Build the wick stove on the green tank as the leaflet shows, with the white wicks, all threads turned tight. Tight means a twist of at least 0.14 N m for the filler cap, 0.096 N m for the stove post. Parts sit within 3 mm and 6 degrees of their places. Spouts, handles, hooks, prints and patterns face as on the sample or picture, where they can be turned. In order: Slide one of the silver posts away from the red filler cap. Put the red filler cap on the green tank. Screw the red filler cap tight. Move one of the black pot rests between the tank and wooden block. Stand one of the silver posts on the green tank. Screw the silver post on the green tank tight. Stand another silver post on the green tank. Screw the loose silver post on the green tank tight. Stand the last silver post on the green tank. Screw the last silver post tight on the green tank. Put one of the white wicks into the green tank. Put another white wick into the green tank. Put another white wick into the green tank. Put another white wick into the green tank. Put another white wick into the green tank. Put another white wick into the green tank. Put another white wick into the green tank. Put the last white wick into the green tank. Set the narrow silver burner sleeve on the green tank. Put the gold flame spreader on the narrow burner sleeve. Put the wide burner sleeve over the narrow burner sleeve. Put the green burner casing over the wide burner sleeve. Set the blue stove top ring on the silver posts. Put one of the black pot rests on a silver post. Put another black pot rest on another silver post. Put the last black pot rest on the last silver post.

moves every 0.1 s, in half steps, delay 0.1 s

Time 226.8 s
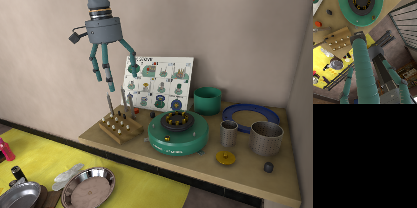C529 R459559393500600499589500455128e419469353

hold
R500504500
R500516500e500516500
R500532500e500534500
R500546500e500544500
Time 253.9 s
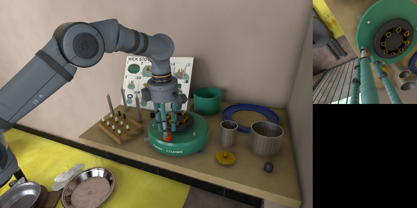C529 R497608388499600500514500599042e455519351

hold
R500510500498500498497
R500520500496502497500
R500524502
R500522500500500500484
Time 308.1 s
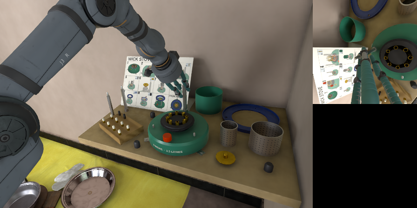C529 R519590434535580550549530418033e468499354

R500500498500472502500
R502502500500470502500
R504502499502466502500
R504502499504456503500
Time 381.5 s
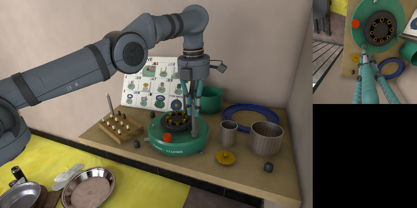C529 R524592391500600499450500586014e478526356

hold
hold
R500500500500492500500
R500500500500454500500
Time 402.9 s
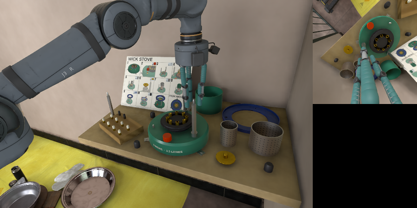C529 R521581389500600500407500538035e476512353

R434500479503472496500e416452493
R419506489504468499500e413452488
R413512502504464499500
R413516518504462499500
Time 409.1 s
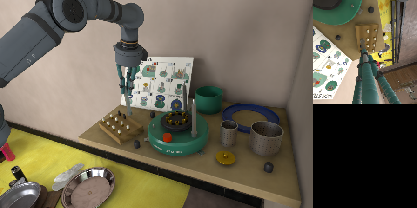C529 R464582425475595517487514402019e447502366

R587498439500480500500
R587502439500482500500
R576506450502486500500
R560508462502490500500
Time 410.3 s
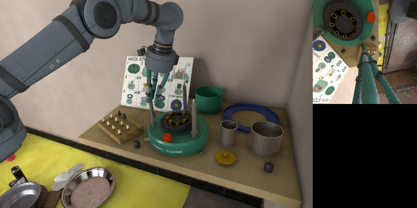C529 R486585409472595513504515401019e465506359

hold
hold
R498502500
R496506499
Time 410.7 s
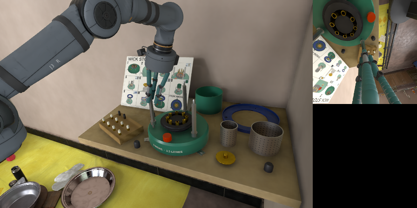C529 R486585409472595513503515401019e465506359

R496506499
R498504500
R500506500
R500508500
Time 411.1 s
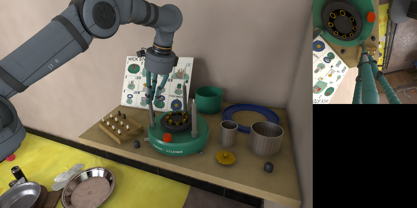C529 R486586409472595513503515401019e465506359

hold
hold
hold
R500506500
R500512500500500500515
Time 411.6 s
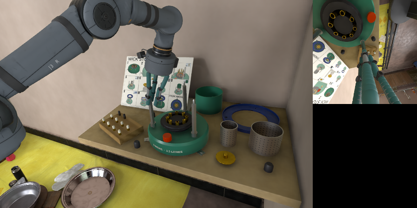C529 R486587409472595513503515401019e465507359

R500510500
hold
hold
R500500500498498498500
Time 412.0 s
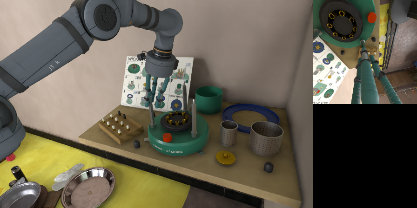C529 R486589409472595513503515401034e465507359

R498504502498488488500
R494508503495474477500
R487512504492462467500
R489512507489456462500
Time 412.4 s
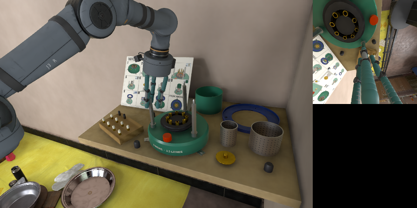C529 R485590409479597509514512402034e461506361

R491508505490460470500
R495504503495464481500
R500502500497452492500
R500500500498434498500
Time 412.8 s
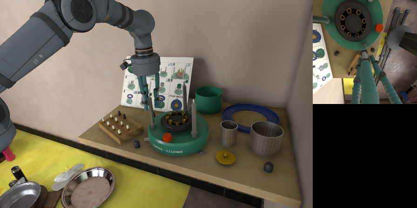C529 R483592411499600500544500410034e450502365

R502500500500418500500
R500500500500406502500
R498500498500402502500
R500500500500400500500
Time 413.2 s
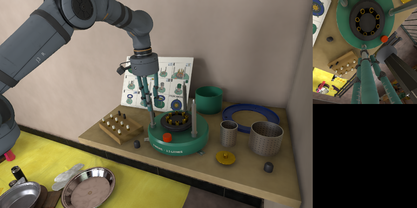C529 R484592411500600499586500449034e451501365

R500500500502400500500
R500500500500400500500
R500500498500402500500
R500500500500402500500
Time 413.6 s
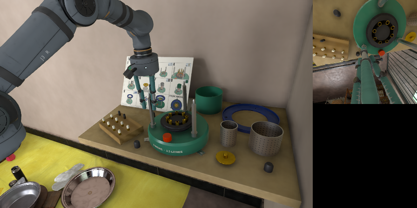C529 R484592411500600500598500521034e452499364

R500500500500406500500
R500500500500412500500
R500500500500432500500
R500500500500456500500
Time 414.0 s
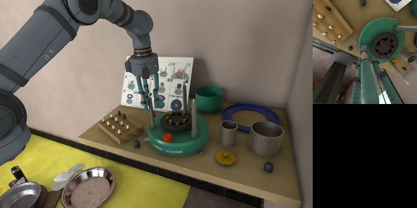C529 R484592411500600500561500579034e454499363

R500500500500478500500
hold
hold
hold
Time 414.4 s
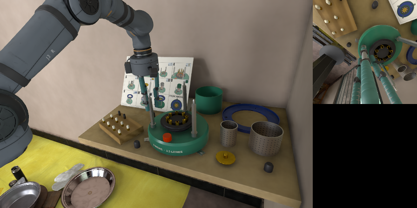C529 R484592411500600500543500590034e454499363

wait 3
R500502500500500500492
R500502500498500502474
hold
R502500500
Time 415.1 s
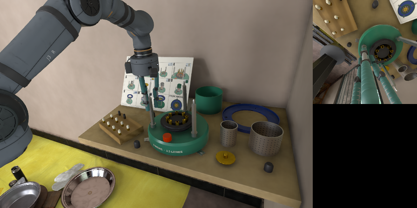C529 R484592411499600499544501590026e455499363

hold
hold
hold
hold
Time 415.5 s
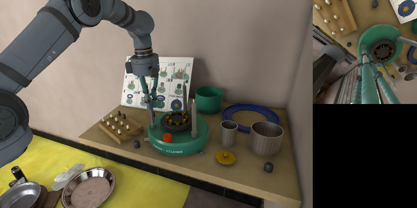C529 R484592410499600499544501590014e455500364

hold
R500500500500506500500
R500500500500544500500
R500500500500588498500e485500504
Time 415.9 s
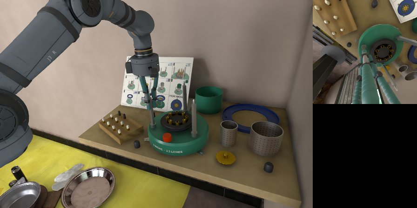C529 R484592411499600499548501588014e455500364

R500500500500608498500
R500500500500610498500
R500500500500610500500
R500500500500610500500
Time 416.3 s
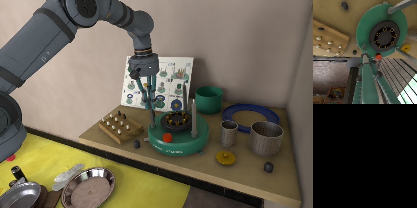C529 R484592410500600499596500528014e453500364

R500500500498610500500
R500500500498610500500
R500500500500612500500
R500500500500612498500
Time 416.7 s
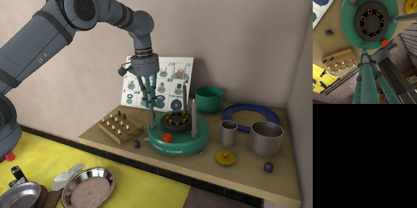C529 R484592410499600499586500449014e451502365

R500500500500610498500
R500500500500610500500
R500500500500610500500e489516505
R500500500498610500500
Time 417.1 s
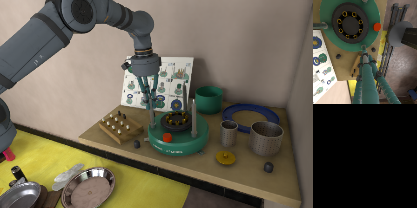C529 R484592410499600499520499402014e450503366

R500500500498610498500
R500500500500612498500
R500500500500612498500
R500500500498612500500
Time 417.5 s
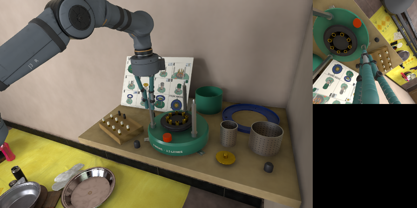C529 R484592410500600499434499425014e447507366

R500500500498610500500
R500500500500610498500
R500500500500610498500
R500500500498610500500
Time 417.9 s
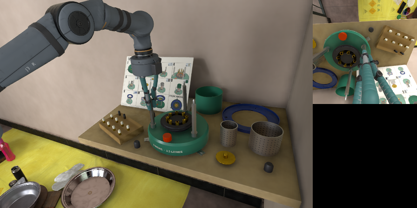C529 R484592410500600499401499487014e446509367

R500500500498610500500e494524503
R500500500500604500500
R500500500500566498500
hold
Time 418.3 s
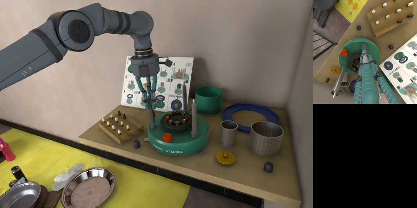C529 R484593410499600499420500559014e445513367

R500500500500504500500
hold
R500500500500500500511
hold
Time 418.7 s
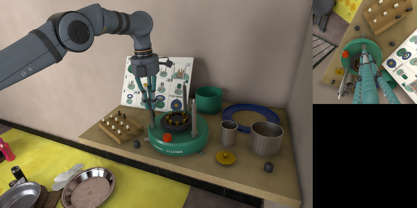C529 R484593410500600499422500563014e445513367

hold
hold
R500500500500492500500
R500500500500454500500
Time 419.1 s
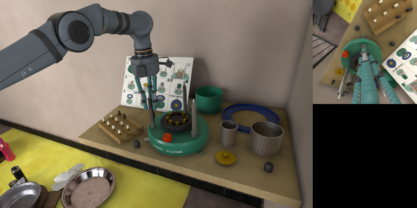C529 R484593410500600499422500563025e445513367

R500500500500414500500
R500500500500396500500
R500500500500394500500
R500500500500392500500
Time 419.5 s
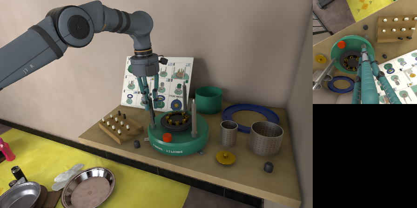C529 R484593410500600499400500496025e446510367

R500498500500392500500
R500500500500392502500
R500500500500392502500
R500500500500392502500
